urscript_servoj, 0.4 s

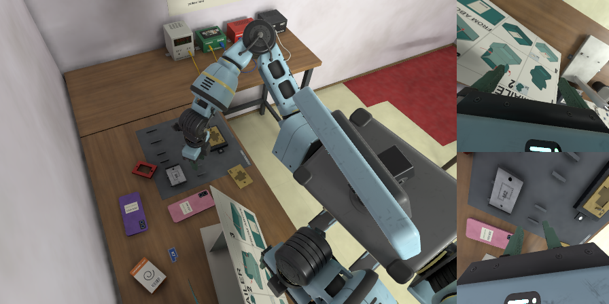R joints 44 129 -29 126 -65 57 74, 339 -481 77, -1 -1 -100, -86 -52 1, 40. L joints 154 16 -84 96 -61 100 -96, 431 23 268, 0 0 -100, 0 100 0, 110. Torso joints 273. Base. Camera 639 82 984, -37 -47 -80, -81 59 2
servoj([0.7750, 2.2506, -0.5131, 2.2041, -1.1303, 0.9875, 1.2905]) # right
rq_move(163) # right
servoj([2.6821, 0.2869, -1.4601, 1.6744, -1.0639, 1.7534, -1.6789]) # left
rq_move(0) # left
set_torso([0.273])
set_base([0.000, 0.000, 0.0000])

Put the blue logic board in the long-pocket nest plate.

servoj([0.2791, 2.3342, -0.0370, 2.0628, -1.0224, 0.9024, 1.9971]) # right
servoj([2.6834, 0.2865, -1.4589, 1.6732, -1.0627, 1.7542, -1.6789]) # left
